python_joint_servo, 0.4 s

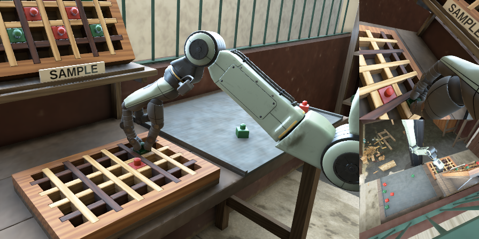R joints -52 3 121 9 -85 -12, 343 414 64, 3 4 -100, 41 91 5, 5, tips 19 43 149, 30 64 150, 8 71 149, -14 52 68. Torso joints 578. Base. Camera -332 433 393, 92 -14 -37, -15 -99 3
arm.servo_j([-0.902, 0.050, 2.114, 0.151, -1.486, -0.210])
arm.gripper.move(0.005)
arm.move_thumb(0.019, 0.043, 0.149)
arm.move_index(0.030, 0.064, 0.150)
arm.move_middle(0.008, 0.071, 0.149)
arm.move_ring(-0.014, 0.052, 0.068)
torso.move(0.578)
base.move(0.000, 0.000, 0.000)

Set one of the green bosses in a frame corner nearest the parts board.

arm.servo_j([-0.903, 0.042, 2.102, 0.151, -1.463, -0.213])
arm.gripper.move(0.000)
arm.move_thumb(0.017, 0.050, 0.147)
arm.move_index(0.030, 0.065, 0.149)
arm.move_middle(0.008, 0.067, 0.148)
